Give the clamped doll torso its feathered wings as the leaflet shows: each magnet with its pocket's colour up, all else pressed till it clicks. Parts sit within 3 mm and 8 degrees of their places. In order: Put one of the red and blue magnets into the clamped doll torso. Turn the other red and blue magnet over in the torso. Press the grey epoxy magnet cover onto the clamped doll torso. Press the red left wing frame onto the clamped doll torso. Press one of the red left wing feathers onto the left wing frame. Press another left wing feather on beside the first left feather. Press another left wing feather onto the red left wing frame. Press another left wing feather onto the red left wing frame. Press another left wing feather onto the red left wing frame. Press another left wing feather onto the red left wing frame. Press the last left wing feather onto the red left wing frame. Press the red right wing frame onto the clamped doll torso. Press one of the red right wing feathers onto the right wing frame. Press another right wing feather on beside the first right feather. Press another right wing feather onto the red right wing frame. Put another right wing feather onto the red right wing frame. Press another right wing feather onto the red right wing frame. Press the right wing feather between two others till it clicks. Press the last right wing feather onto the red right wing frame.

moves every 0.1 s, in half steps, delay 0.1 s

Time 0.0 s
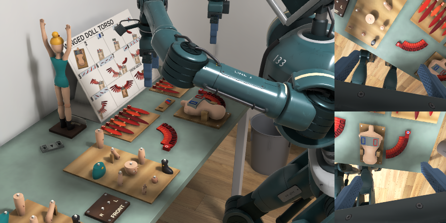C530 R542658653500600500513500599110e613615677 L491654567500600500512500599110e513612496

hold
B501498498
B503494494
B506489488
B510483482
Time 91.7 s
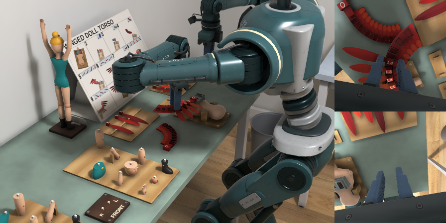C530 R541693679500600500547500588021e595645731 L509704613499600500464500593026e479642545

L484482504500494500500
L471492506500490500500
L461498507500484500500
L449502511500480500500
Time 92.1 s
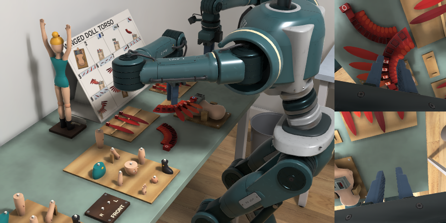C530 R541693679500600500547500588021e595645731 L506700614499600500461500592026e479640544

L439504514500476500500
L431504515500472500500e500496498
L422504519500468500500e499492506
L416504519500466500500
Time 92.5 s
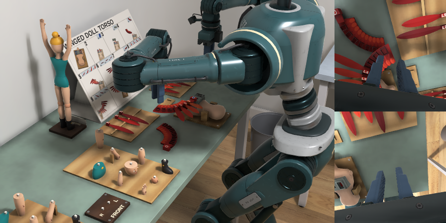C530 R541693679500600500547500588021e595644731 L492701617499600500443500582026e479640543

L414504520500466500500
L416508519502468500500
L426514518502470500500
L435528515500474502500
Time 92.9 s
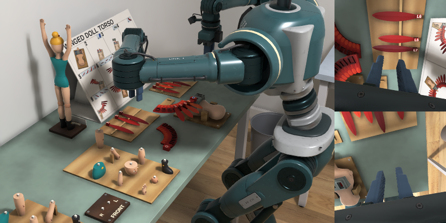C530 R541693679500600500547500588021e595645731 L473702621500600500424500565026e478640546

L445544513500478502500
L457552510500482500500
L469550508500488500500
L480544505500492502500
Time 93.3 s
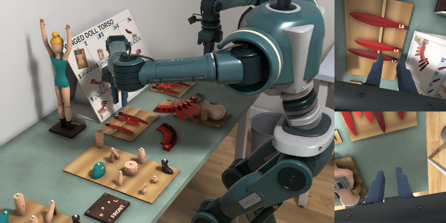C530 R541693679500600500547500588021e595645731 L460711623500600499414501550026e478645552

L490536503
L496524501
hold
hold
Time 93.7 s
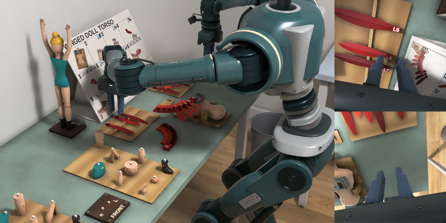C530 R541693679500600500547500588021e595645731 L458718624500600499412500547026e479649554

hold
L501506496502498500500
L501514494
L501516496
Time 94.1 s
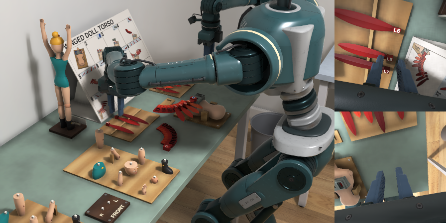C530 R541693679500600500547500588021e595645731 L458720624500600500412500547026e479649553

L500514498
hold
hold
L500500500
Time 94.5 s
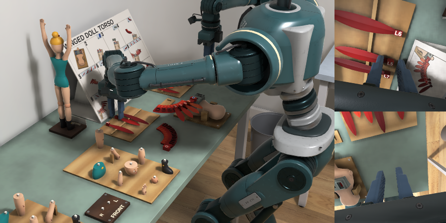C530 R541693679500600500547500588021e595645731 L458722623500600500412500547026e479650553

hold
L500500500500500500497
hold
L500500500500500500497
hold
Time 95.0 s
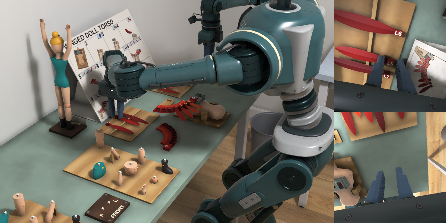C530 R541693679500600500547500588021e595645731 L458722623500600500412500547020e479650553

L500500500500500500497
hold
L500500500500500500497
hold
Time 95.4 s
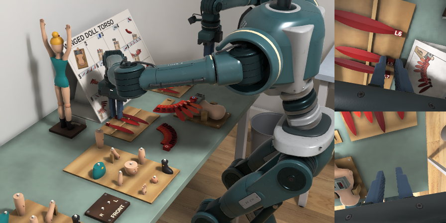C530 R541693679500600500547500588021e595645731 L458722623500600500412500547014e479650553

L500500500500500500497
hold
L500500500500500500497
hold
L500498500
L500484500
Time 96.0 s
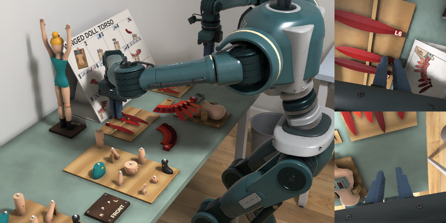C530 R541693679500600500547500588021e595645731 L458722623500600500412500547011e479650553

L502468500
L510458497500506500500
L518454496500510500500
L523446493500514500500
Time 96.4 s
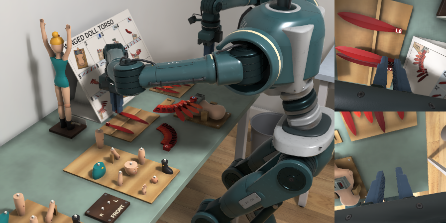C530 R541693679500600500547500588021e595645731 L459715623500600500413500549011e479647551

L531442492500518500500
L537446491500522500500
L543458488498524498500
L549476487498528498500
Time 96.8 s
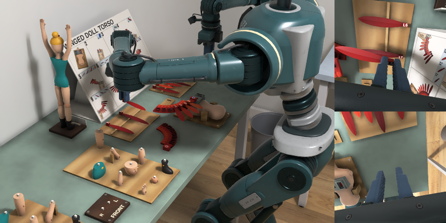C530 R541693679500600500547500588021e595645731 L467703621499600501421499561011e478642547

L553490487500530500500
L557496486500532500500e502492484
L561498486500536500500e502492484
L563500486500536498500e502500486
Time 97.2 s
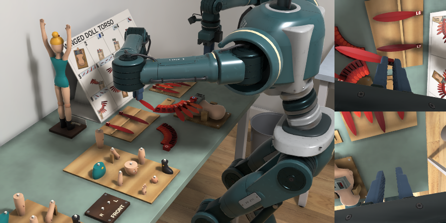C530 R541693679500600500547500588021e595645731 L479700618499600500438499579011e479640543

L562502484500536498500e501498490
Re498506498 L560502484500536498500e501498492
L559500486500534498500
L553498487500530500500
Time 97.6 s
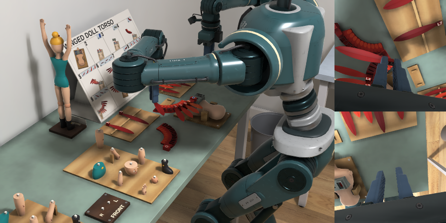C530 R541693679500600500547500588021e594645731 L492700615500600500462500593011e479639541

L545502488500524500500
L537502491500520498500
L529504494500516498500
L520510495500512500500
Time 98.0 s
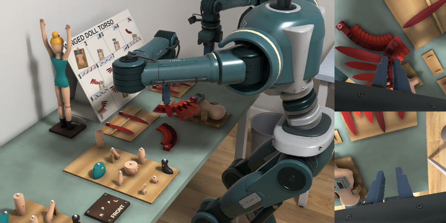C530 R541693679500600500547500588021e595645731 L502701612501600501480500598011e479640540

L512514498500508500500
hold
hold
L500500498
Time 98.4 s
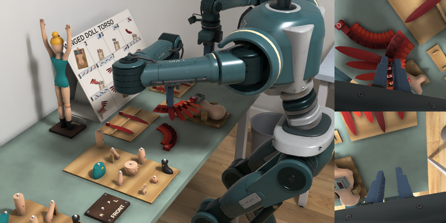C530 R541693679500600500547500588021e595645731 L504703612501600501485500599011e479641541

hold
hold
hold
L500504500498498500494
L500508500498498502494
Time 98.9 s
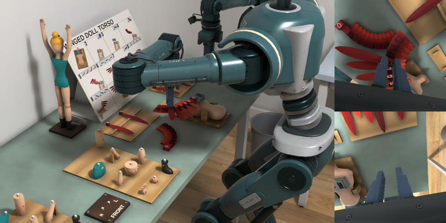C530 R541693679500600500547500588021e595645731 L504703612501600500484500599011e479641541

L500508500498500502494
L500506500
L498506500
L500508500
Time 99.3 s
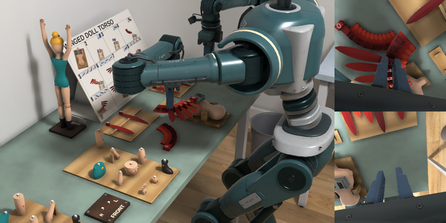C530 R541693679500600500547500588021e595645731 L504704612499600499484501599011e479641542

L500510500
L500512500
L500514500
L500518500
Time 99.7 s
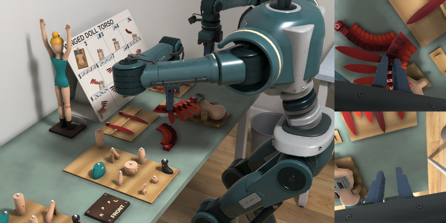C530 R541693679500600500547500588021e595645731 L504706612499600499484501599011e479642542

hold
L500514500
L500506500
L500498500
L500496500
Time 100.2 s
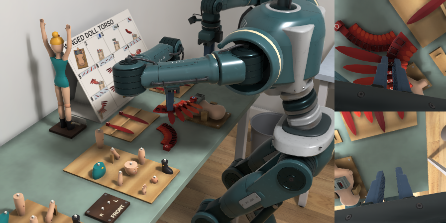C530 R541693679500600500547500588021e595645731 L504706612499600499484501599011e479643542

L500494500
L500494500
hold
hold
L500494500500500500515
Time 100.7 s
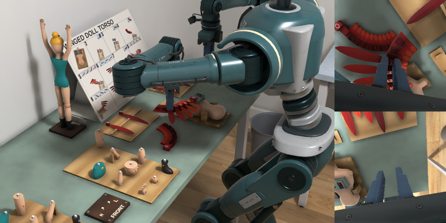C530 R541693679500600500547500588021e595645731 L504706612500600499484501599011e479642542

hold
hold
L500502500
L500494500
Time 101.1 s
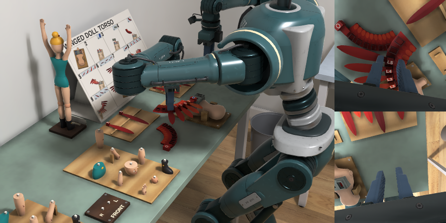C530 R541693679500600500547500588021e595645731 L504705612500600499484501599026e479642542

L498480500
L492474499500496500500
L486482500500492500500
L476492501500488500500
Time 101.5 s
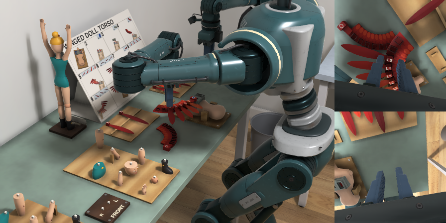C530 R541693679500600500547500588021e595645731 L503701612500600499482501598026e479640541

L464498501500482500500
L454502500500476500500
L448504501500472500500
L439504500500470500500e502496488
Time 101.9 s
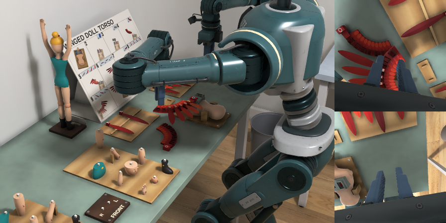C530 R541693679500600500547500588021e595645731 L494700612500600499467501594026e479640539

L432502501500466500500e501492494
L430504501500464500500
L430504501500464502500
L430502501500464502500
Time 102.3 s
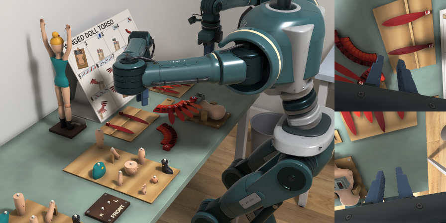C530 R541694679500600500547500588021e595645731 L481701612501600499446501584026e480639537

L430502501502466500500
L432508501502466500500
L436518501500468502500
L442532502500472502500
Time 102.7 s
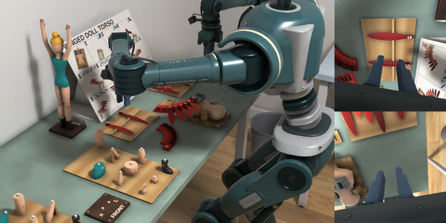C530 R541693679500600500547500588021e595645731 L464703612501600500423500564026e480640538

L450546501500476500500
L460550501500480500500
L470546502500484502500
L482540500500490502500
